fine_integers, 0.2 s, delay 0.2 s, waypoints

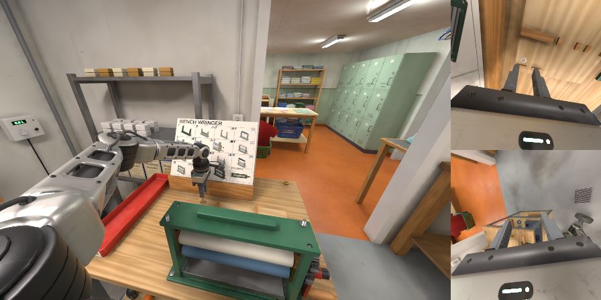R 338 -340 329, 48 0 -88, -77 -48 -42, 61. L 486 469 71, 0 -1 -100, -90 -44 1, 28. Base. Head 37 25. Camera 113 56 536, 72 55 -42, 61 -79 0
33790,-33957,32869,-24245,14417,-6207,6140,48571,46867,7116,26619,-16564,-10,2763,0,0,0,6537,4310

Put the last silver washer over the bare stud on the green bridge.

33827,-33964,32877,-24148,14420,-6132,6140,48704,46693,4736,26621,-16568,-8,3563,-16,0,-1,6520,4310
